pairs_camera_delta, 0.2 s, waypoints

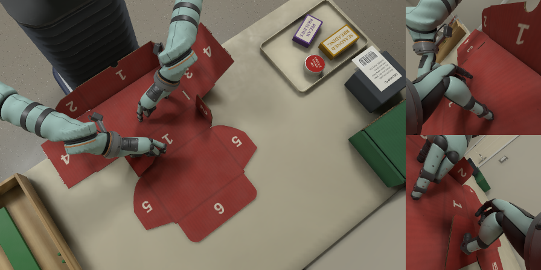R -134 50 970, 28 38 88, 96 -12 -25, 29, tips 13 11 91, 13 68 91, 5 37 62. L -137 -74 1017, -1 30 95, 70 -68 22, 59, tips 13 11 103, 13 -86 104, 5 -37 62. Base. Camera 966, 1 -29 -96

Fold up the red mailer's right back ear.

R: position x=-32 y=-7 z=-54 rotation rx=+0.1 ry=+0.0 rz=+0.0 grip=-1 thumb thumb_x=+0 thumb_y=+0 thumb_z=+0 index index_x=+0 index_y=+0 index_z=+0 middle middle_x=+0 middle_y=+0 middle_z=+1 | L: position x=+1 y=+2 z=+10 rotation rx=+0.7 ry=+0.6 rz=+0.3 grip=-15 thumb thumb_x=-2 thumb_y=-10 thumb_z=+2 index index_x=+2 index_y=+12 index_z=+2 middle middle_x=+0 middle_y=+0 middle_z=+0 | base forward=+0 left=+0 turn_left=+0.0
